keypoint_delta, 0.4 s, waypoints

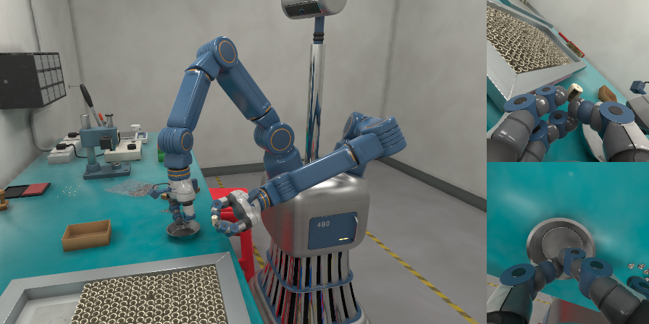R -173 438 824, 3 100 -4, -57 5 82, 34, tips 0 -16 113, 16 -2 114, -15 83 108. L -67 407 733, -81 19 -56, -53 -65 55, 0, tips 0 12 109, 16 -9 112, -16 0 106. Camera 486, 0 32 95, 100 1 0

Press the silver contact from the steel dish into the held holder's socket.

R519392481497501504502500497t500502499i500499500m500500500 L500500500t503490492i491517483m500503498
